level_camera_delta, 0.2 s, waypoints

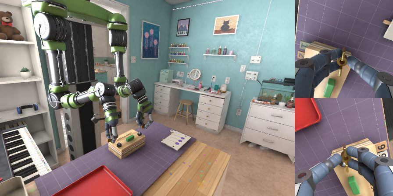R -153 395 588, 1 100 0, -55 0 84, 7, tips 0 -12 145, 12 12 147, -12 12 146. L -3 398 736, 0 100 0, 89 0 -46, 7, tips 0 13 145, 12 -10 146, -12 -12 146. Base. Camera 1370, 1 30 96, 100 -4 0

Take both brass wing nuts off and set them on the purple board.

R470504489500507500493t500507498i500495498m500494498 L519508519500494499493t500495498i500504499m500505498 B500500500
